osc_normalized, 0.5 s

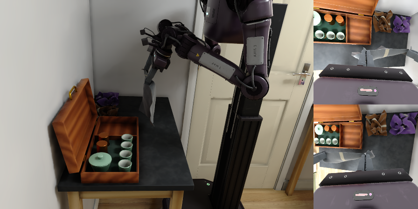R 385 -102 277, 37 17 -91, 13 -98 -13, 2. L 384 60 272, 37 -16 -91, -6 -99 15, 2. Base. Camera 454 1040 600, -10 -90 -41, -99 8 6

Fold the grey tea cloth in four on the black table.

[0.111, -0.066, -0.025, 0.002, -0.014, 0.003, 1.00, 0.117, -0.072, -0.010, -0.004, -0.013, 0.001, 1.00, 0.000, 0.000, 0.000]
